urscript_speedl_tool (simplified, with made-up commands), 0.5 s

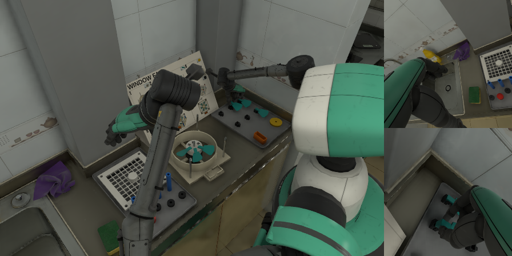R 200 890 1138, -1 100 0, 72 1 70, 2, tips 15 34 124, 16 58 125, 7 44 65, -10 41 58, -21 40 52. L -108 472 447, 0 100 0, 87 0 -49, 96, tips 15 12 123, 21 -106 124, 4 -106 125, -13 -107 122, -28 -104 102. Base. Camera 1719, 0 69 73, 100 -1 0

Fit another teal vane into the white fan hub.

right: speedl(in_tool([-0.040, -0.151, -0.068, 0.00, -0.04, -0.66]), a=5)
right: rq_move(255)
right: set_thumb([0.001, 0.003, -0.001])
right: set_index([0.000, -0.002, 0.000])
right: set_middle([0.000, 0.002, -0.001])
right: set_ring([-0.002, 0.002, -0.001])
right: set_little([-0.001, 0.002, -0.002])
left: speedl(in_tool([0.000, 0.000, 0.000, 0.00, 0.00, 0.00]), a=5)
left: rq_move(0)
left: set_thumb([0.000, 0.000, 0.000])
left: set_index([0.000, 0.000, 0.000])
left: set_middle([0.000, 0.000, 0.000])
left: set_ring([0.000, 0.000, 0.000])
left: set_little([0.000, 0.000, 0.000])
set_base([0.000, 0.000, 0.000])
